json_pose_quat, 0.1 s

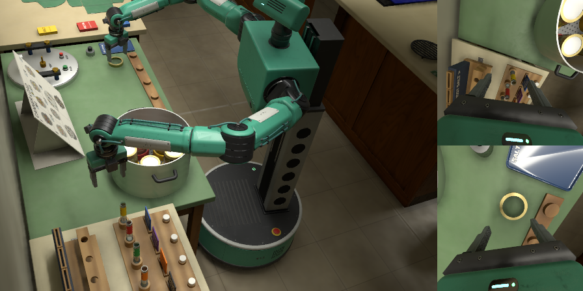R 621 -539 70, 0 1 -100, -78 -63 0, 90. L 702 392 266, 0 0 -100, -94 -33 1, 82. Base. Camera 698 1337 1392, -24 -66 -71, -97 22 12
{"right": {"position": [0.621, -0.539, 0.070], "rotation": [0.002, -0.903, 0.430, 0.002], "gripper": 0.090}, "left": {"position": [0.702, 0.392, 0.266], "rotation": [0.003, 0.815, -0.579, 0.000], "gripper": 0.082}, "base": [0.000, 0.000, 0.000]}

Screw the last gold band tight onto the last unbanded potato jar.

{"right": {"position": [0.629, -0.568, 0.048], "rotation": [0.000, -0.955, 0.296, -0.001]}}
